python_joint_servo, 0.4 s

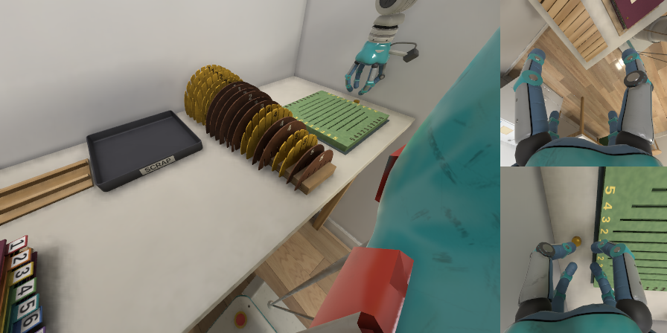R joints 8 97 -42 78 103 -57 -54, 281 -708 33, -1 -6 -100, 78 63 -5, 35, tips 0 -24 123, 24 0 123, 0 24 123, -24 0 123. L joints 80 105 -58 110 -67 103 -62, 343 464 347, 0 1 -100, 0 -100 -1, 126, tips 0 73 123, 73 0 123, 0 -73 123, -73 0 123. Torso joints 476. Base. Head -45 46. Camera 133 -57 249, 49 -49 -72, -71 -71 0
right.servo_j([0.132, 1.699, -0.739, 1.365, 1.795, -0.989, -0.949])
right.gripper.move(0.035)
right.move_thumb(0.000, -0.024, 0.123)
right.move_index(0.024, 0.000, 0.123)
right.move_middle(0.000, 0.024, 0.123)
right.move_ring(-0.024, 0.000, 0.123)
left.servo_j([1.394, 1.828, -1.009, 1.921, -1.172, 1.791, -1.075])
left.gripper.move(0.126)
left.move_thumb(0.000, 0.073, 0.123)
left.move_index(0.073, 0.000, 0.123)
left.move_middle(0.000, -0.073, 0.123)
left.move_ring(-0.073, 0.000, 0.123)
torso.move(0.476)
base.move(0.000, 0.000, 0.000)
head.move(-0.786, 0.801)

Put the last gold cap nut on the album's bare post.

right.servo_j([0.129, 1.670, -0.743, 1.330, 1.788, -0.982, -0.971])
right.gripper.move(0.028)
right.move_thumb(0.000, -0.022, 0.123)
right.move_index(0.022, 0.000, 0.123)
right.move_middle(0.000, 0.022, 0.123)
right.move_ring(-0.022, 0.000, 0.123)
head.move(-0.784, 0.801)
